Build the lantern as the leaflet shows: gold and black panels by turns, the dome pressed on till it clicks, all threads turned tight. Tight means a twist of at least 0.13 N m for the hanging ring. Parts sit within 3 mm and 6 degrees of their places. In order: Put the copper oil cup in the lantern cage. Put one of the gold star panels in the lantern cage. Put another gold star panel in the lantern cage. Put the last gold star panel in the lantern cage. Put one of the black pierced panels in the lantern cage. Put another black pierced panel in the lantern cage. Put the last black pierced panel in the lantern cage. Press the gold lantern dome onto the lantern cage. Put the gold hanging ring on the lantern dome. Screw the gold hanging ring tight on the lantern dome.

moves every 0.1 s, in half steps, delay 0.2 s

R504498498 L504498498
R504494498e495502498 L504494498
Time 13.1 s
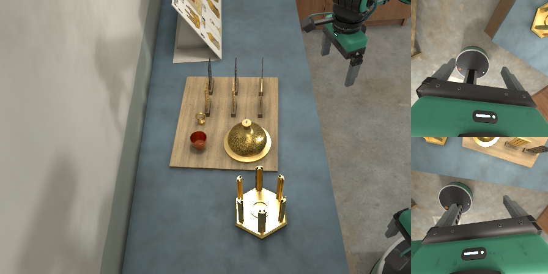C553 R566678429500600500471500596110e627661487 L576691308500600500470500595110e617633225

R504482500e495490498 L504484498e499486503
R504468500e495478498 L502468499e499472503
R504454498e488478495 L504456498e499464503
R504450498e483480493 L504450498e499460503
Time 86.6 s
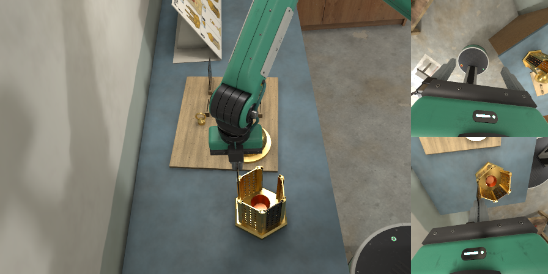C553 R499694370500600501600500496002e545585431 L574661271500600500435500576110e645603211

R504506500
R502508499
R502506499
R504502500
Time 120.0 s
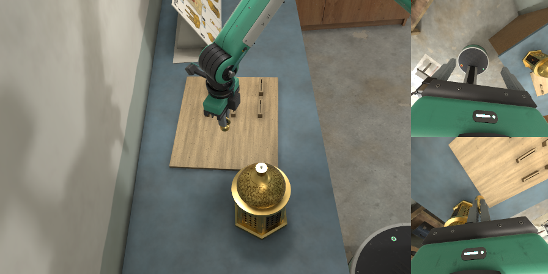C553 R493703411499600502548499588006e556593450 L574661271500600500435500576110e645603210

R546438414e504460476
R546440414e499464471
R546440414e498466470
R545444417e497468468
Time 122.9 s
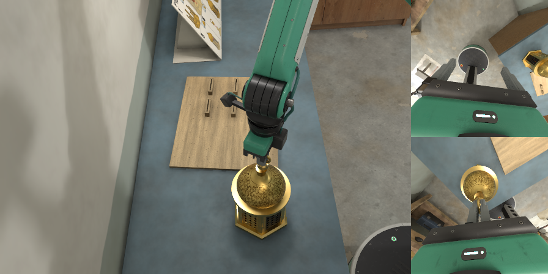C553 R513688370499600501548500588006e552577434 L574661271500600500435500576110e644603211

hold
hold
R503494501
R503490501
hold
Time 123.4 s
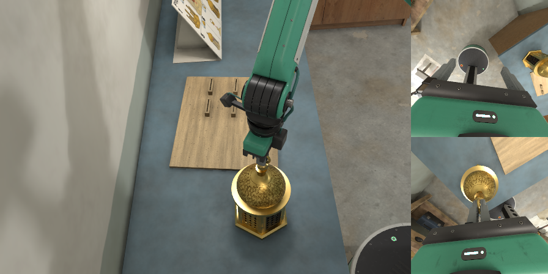C553 R513689370499600501548500588006e552577434 L574661271500600500435500576110e644603211

R503494501501500497500
hold
R503498501
hold
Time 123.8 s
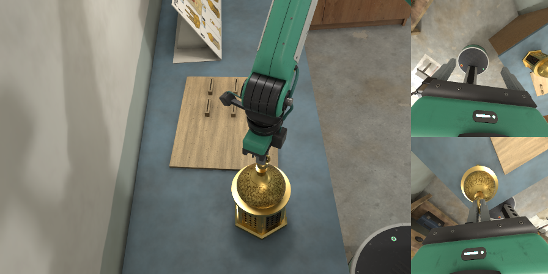C553 R513688370499600501548499588006e553577434 L574661271500600500435500576110e645603211

R504498500
hold
hold
hold
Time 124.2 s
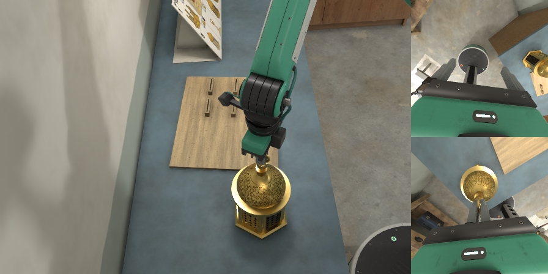C553 R513688370500600501548499588006e552578434 L574661271500600500435500576110e645603211

R502502499
R502506499501500502500
R504506500
R504506500
R504496500
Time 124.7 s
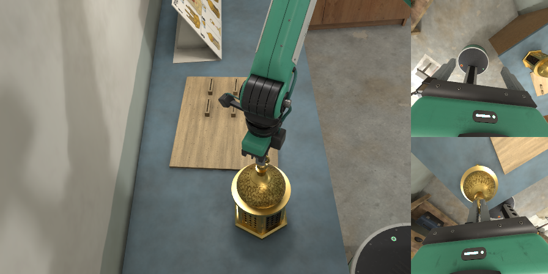C553 R513689370499600502548499588006e552577433 L574661271500600500435500576110e644603211

R504494500
hold
hold
hold
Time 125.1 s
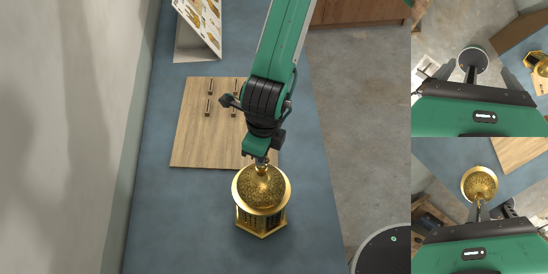C553 R513689370499600502548499588006e552578433 L574661271500600500435500576110e644603211

hold
R506492499
R504490500
R503490501
R501494502499500498500
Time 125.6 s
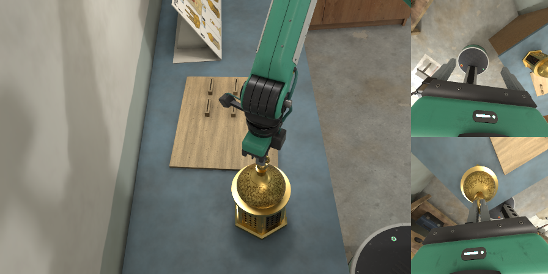C553 R513688370499600502548499588006e552577434 L574661271500600500435500576110e645603211

R501498502
R501500502
hold
hold
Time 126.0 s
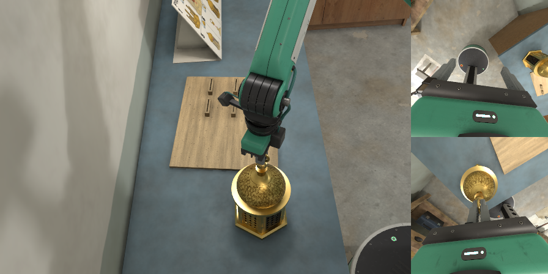C553 R513688370500600501548499588006e552578434 L574661271500600500435500576110e645603211

hold
R504498500
R503502501
R503506501
R502508499
hold
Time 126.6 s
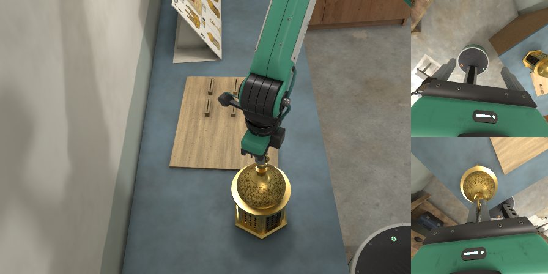C553 R513688370500600501548499588006e552578434 L574661271500600500435500576110e645603211

R504500500
hold
hold
R503498501
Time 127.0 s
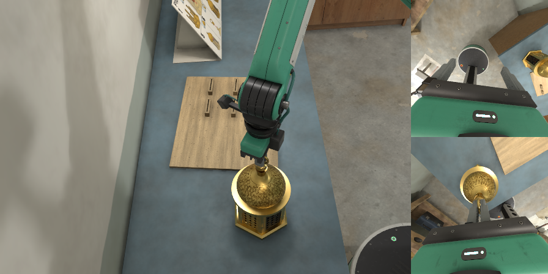C553 R513690370500600501548499588006e551579434 L574661271500600500435500576110e644603211

R503498501
hold
hold
R504498503
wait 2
R503498501503500501510
R503498501503500501506
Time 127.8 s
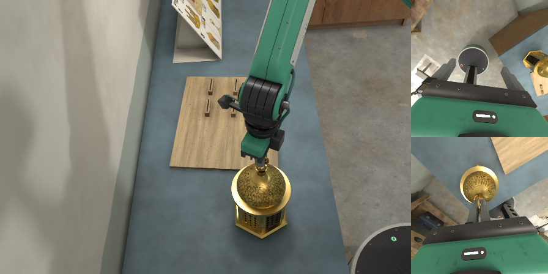C553 R513690370500600501548499588006e551579434 L574661271500600500435500576110e645603211

R503498501500500500500
hold
R503498501
R503500501
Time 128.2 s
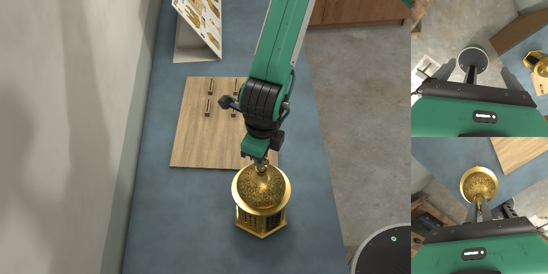C553 R512690371500600501548499588012e551579434 L574661271500600500435500576110e644603211

R504502500501524502500
R504500500501568502500e496474466
R504498500501598502500
R503498501501608502500e501462448
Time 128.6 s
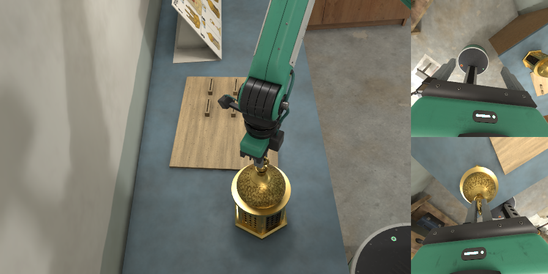C553 R512691371500600501554499584012e551579433 L574661271500600500435500576110e645603211

R503498501500610500500
R503498501501610502500e499480467
R503498501501608502500e496496488
R502498499499610503500e496500496
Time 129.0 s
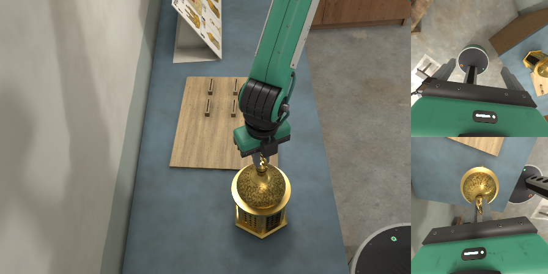C553 R513691371501600502599499515012e552570422 L574661271500600500435500576110e644603211

R500498500499610503500e495500494
R500498500501610502500e495504498
R500498500501608502500e496508504
R500498500501608502500e496502497
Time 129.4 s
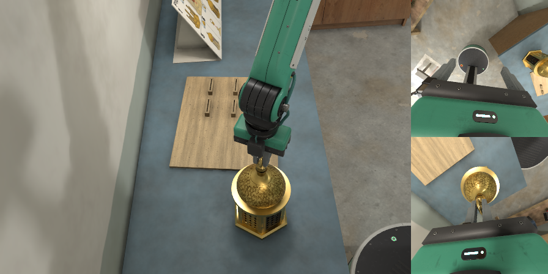C553 R513691371500600501584501446012e552569422 L574661271500600500435500576110e644603211

R503498501501608502500e496504497
R503498501501608502500e497500495
R503498501501608502500e496500497
R503498501501610502500e494504501
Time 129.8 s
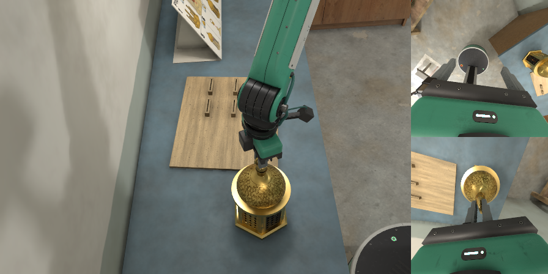C553 R513691370501600502510502401012e552570423 L574661271500600500435500576110e644603211

R503498501501610502500e496506504
R503498501501608502500e497502495
R503496501501610502500e496500493
R504496500501610502500e496496488
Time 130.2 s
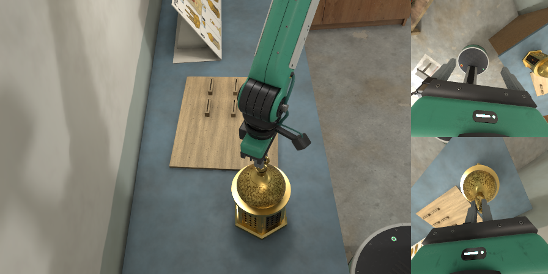C553 R512691370500600501444501417012e552570423 L574661271500600500435500576110e644603211

R504498500501610502500e496494484
R504498500501610502500
R502498499501584502500
R502496499500542500500
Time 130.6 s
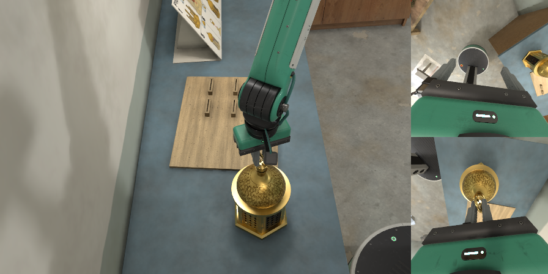C553 R513691371500600502400500495012e552567419 L574661271500600500435500576110e644603211

R502496499500512500500
hold
hold
R500498500500498500532
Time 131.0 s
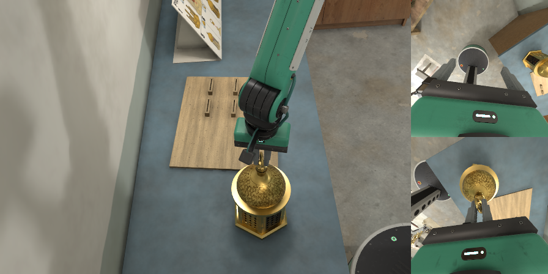C553 R513691371500600502403500524012e553565416 L574661271500600500435500576110e644603211

hold
hold
hold
R506496499500476500500
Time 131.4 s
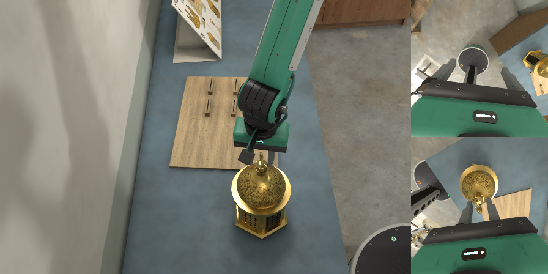C553 R512691371500600502403500523044e552565416 L574661271500600500435500576110e644603211

R504496500500434500500e491530540
R503498501500402500500
R504500503499392498500
R503498501499390498500
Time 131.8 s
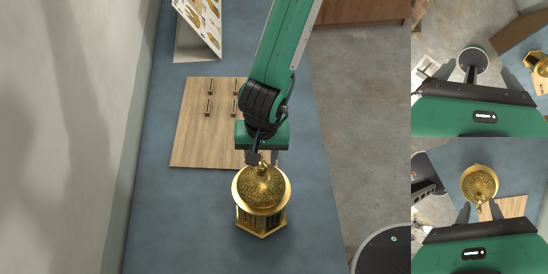C553 R513691370500600502400500501044e552568420 L574661271500600500435500576110e644603211

R502496499500392500500
R504496498500392500500
R506498499500392500500
R504498500500392500500
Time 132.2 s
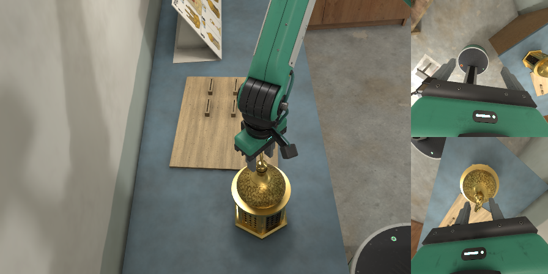C553 R512691371500600502430501428044e551577431 L574661271500600500435500576110e644603211

R503498501500392500500
R503498501499392498500
R503498501501392497500
R504498498500390500500
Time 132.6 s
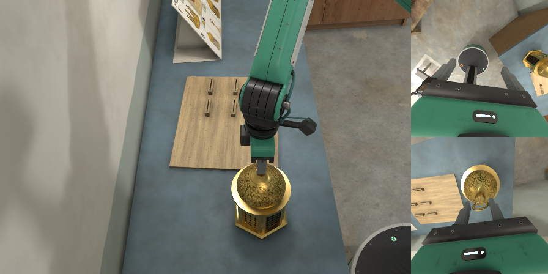C553 R512691371500600502513502401044e550587440 L574661271500600500435500576110e645603211

R504498498500390500500
R504498500500392500500
R503498501499390498500
R503498501501392497500
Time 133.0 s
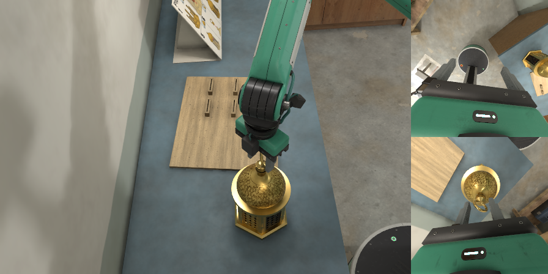C553 R512691371500600502581501441044e550594445 L574661271500600500435500576110e645603211

R503498501502392499500
R504498500500392500500
R504496500499390498500
R504496500499392498500
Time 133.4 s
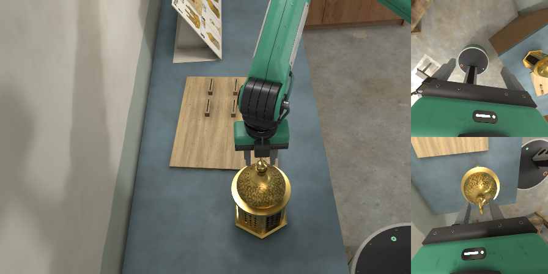C553 R512691371500600502600500507044e549599447 L574661271500600500435500576110e645603211

R504498503500392500500
R504498500500390500500
R503496501502390499500
R504498500501390497500
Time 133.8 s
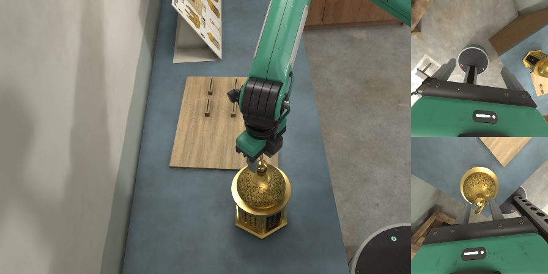C553 R512691371500600501564499577044e550604449 L574661271500600500435500576110e645603211

R504498500501390497500
R504498503499390498500
R504498503500390500500
R504498503500418500500
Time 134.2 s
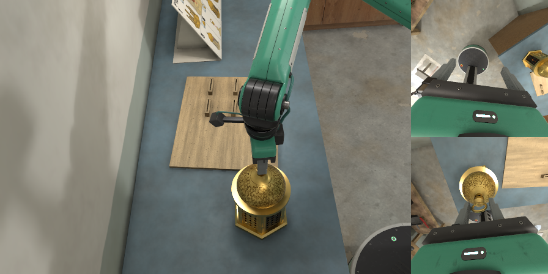C553 R512691370500600502489498599044e549608450 L574661271500600500435500576110e645603211

R504496500500460500500
hold
hold
R504498503500500500468
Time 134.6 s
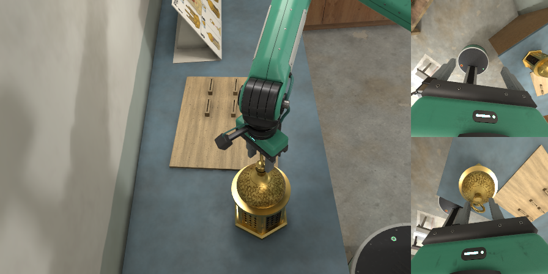C553 R512691371500600502436499577044e550610452 L574661271500600500435500576110e645603211

hold
hold
hold
hold
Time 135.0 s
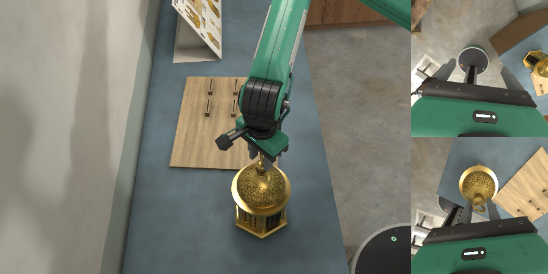C553 R513691370500600501435499576024e550611452 L574661271500600500435500576110e645603211

hold
hold
hold
R504496503501544502500
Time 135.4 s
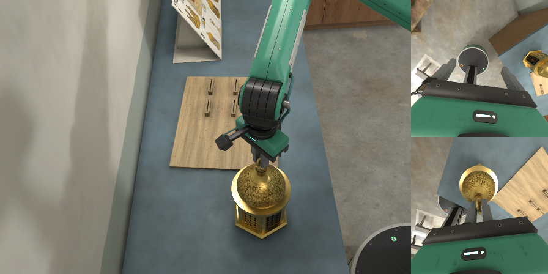C553 R512691370500600501435499576013e550611452 L574661271500600500435500576110e644603211

R504496503501588502500
R503496501501606502500
R501498502501610502500
R501498502501610502500e496476488
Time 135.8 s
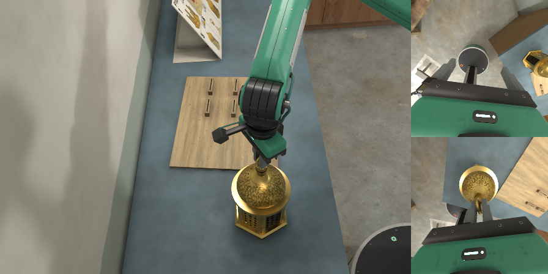C553 R513691370500600501461499592013e550609451 L574661271500600500435500576110e644603211

R504498503501608502500
R504496503501608502500
R505498502499608503500
R504498503499606503500
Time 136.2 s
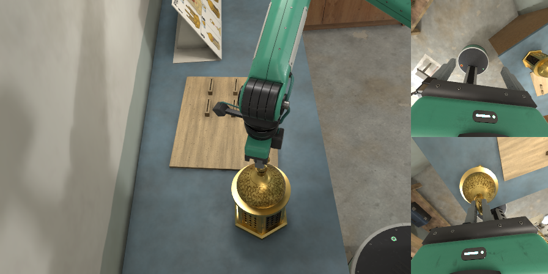C553 R512691370500600502539498592013e549605450 L574661271500600500435500576110e644603211

R505496502501606502497e497474486
R504496500500608500500
R504496498499606503500
R502498499499606503500
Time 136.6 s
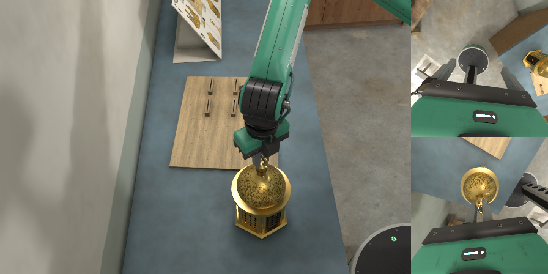C553 R512691371500600502593499537012e550601448 L574661271500600500435500576110e644603211

R500498500501608502500e497472481
R500496500501608502500
R500496500501606502500
R502496499499608503503e500468478
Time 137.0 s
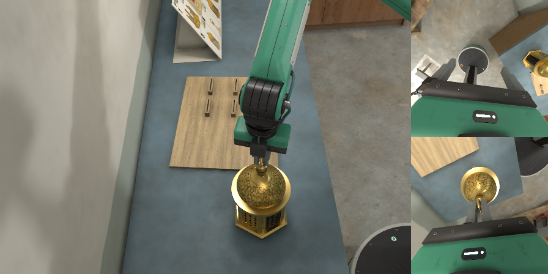C553 R513691371500600502592500460010e550596445 L575661271500600500435500576110e644603211

R503498501499606503500
R503498501501606502500
R503498501501606502500
R501496502501608502500
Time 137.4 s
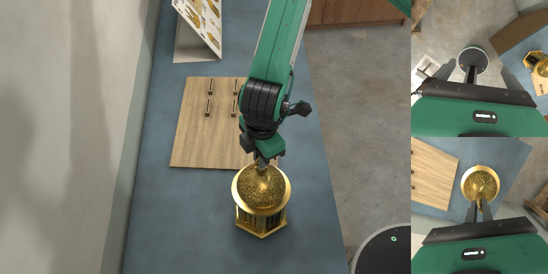C553 R513691370500600501527501404013e550588440 L574661271500600500435500576110e645603211

R501496502501606502500
R504498503501606502500
R505498502501606502500
R505498502501606502500
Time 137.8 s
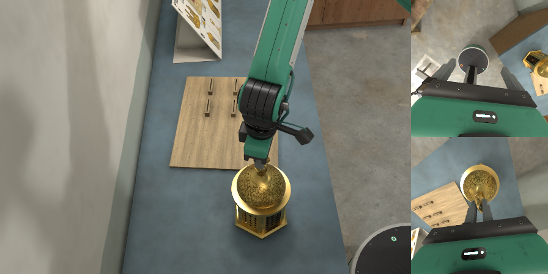C553 R512691370500600502459502409013e551582436 L574661271500600500435500576110e644603211

R504496500501606502500e500456446
R504496500501606502497
R504496500499600503500
R502496499499562503500
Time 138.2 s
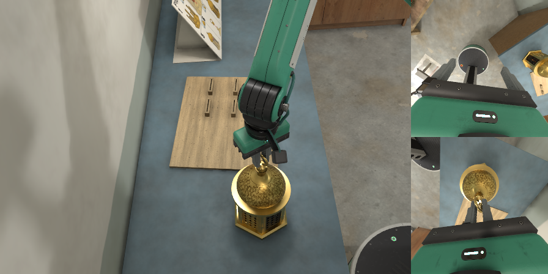C553 R513691371500600502403501475013e552570424 L574661271500600500435500576110e644603211

R502496499500524500500
R500498500
hold
hold
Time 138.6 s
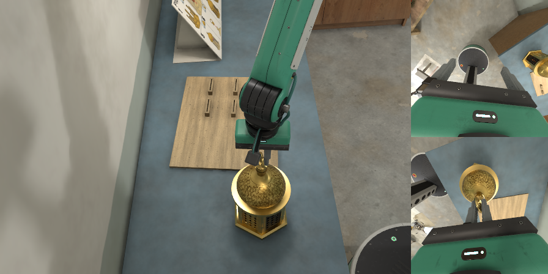C553 R513691371500600502401500513011e552567420 L575661271500600500435500576110e644603211

hold
R502498499500498500533
hold
hold
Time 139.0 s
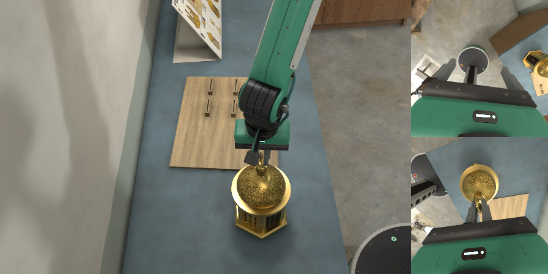C553 R513691371500600502401500513011e552568420 L574661271500600500435500576110e644603211

hold
hold
hold
R503496501500476500500
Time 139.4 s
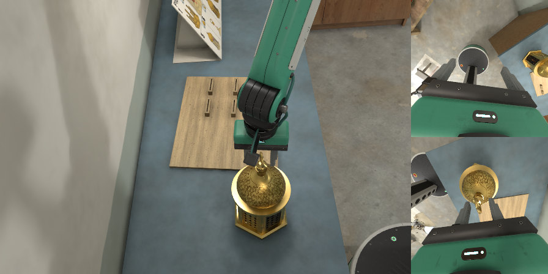C553 R512691370500600502401500512044e552568420 L574661271500600500435500576110e644603211

R503498501500434500500
R503498501500404500500
R503498501500392500500
R503498501499392498500
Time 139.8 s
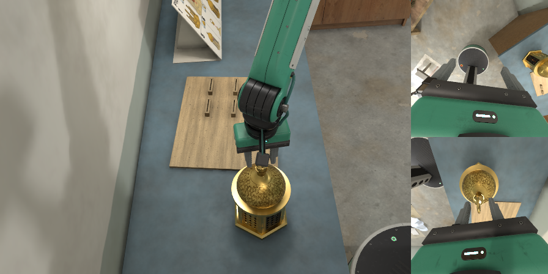C553 R512691370500600502402501481044e552570423 L574661271500600500435500576110e644603211

R504498500499392498500
R504498500500392500500
R504496498500392500500
R504498498500392500500
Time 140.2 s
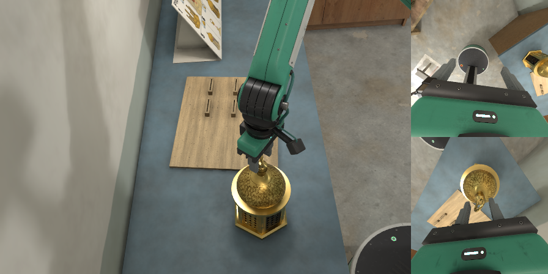C553 R512691371500600501445501416044e551579433 L574661271500600500435500576110e645603211

R503498501500394500500
R503498501500394500500
R504498500501392497500
R504498500501392497500
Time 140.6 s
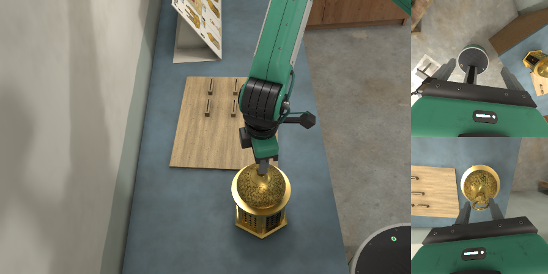C553 R512691371500600502521502402044e550587440 L574661271500600500435500576110e645603211

R504498500500394500500
R502496499500392500500
R504496500499392498500
R504498503499392498500
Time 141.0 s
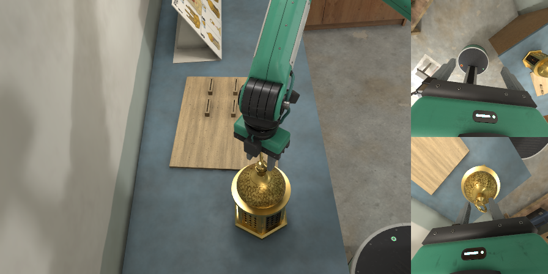C553 R512691371500600502585501447044e550594444 L574661271500600500435500576110e645603211

R503498501499392498500
R503498501500392500500
R504498500500392500500
R504498500500392500500
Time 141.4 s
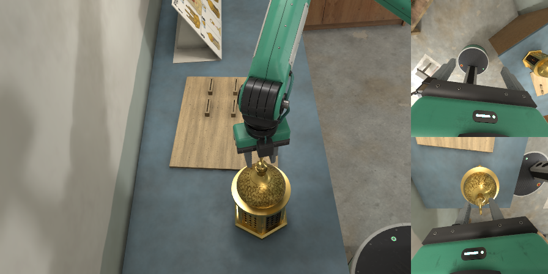C553 R512691371500600502597499524044e550600448 L574661271500600500435500576110e645603211

R504498500502392499500
R503496501502392499500
R503496501499392498500
R504498500499392498500
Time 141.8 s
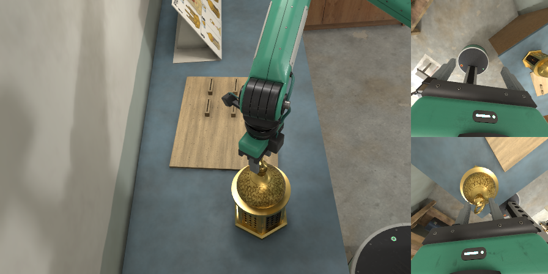C553 R512691371500600502542498591044e549605450 L574661271500600500435500576110e645603211

R505498502502392499500
R504498503502394499500
R503498501499392498500
R504498500499414498500
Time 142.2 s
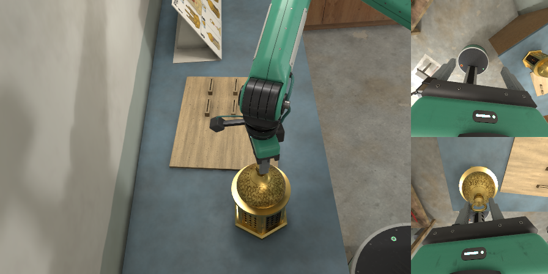C553 R512691371500600502474498597044e550608451 L574661271500600500435500576110e645603211

R504496500500460500500
hold
hold
R504498503500500500468
